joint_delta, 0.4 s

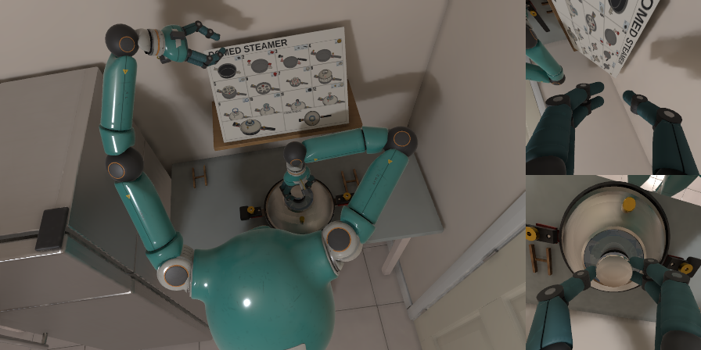R joints 116 72 -80 136 -69 82 161, 313 -148 1022, -1 0 -100, -27 96 0, 44, tips 0 -31 145, 12 30 146, -12 30 146. L joints 151 49 -72 39 -43 84 40, 482 16 1556, 33 -81 -48, 89 10 44, 26, tips 0 22 146, 12 -21 147, -12 -21 147. Torso joints 458. Base. Camera -318 -95 2178, 53 5 -85, -11 -99 -12

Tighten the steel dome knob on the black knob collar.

R467493538497495521204510t500494500i500505500m500505500 L502500500499499501500501t500500500i500500500m500500500 B500500500
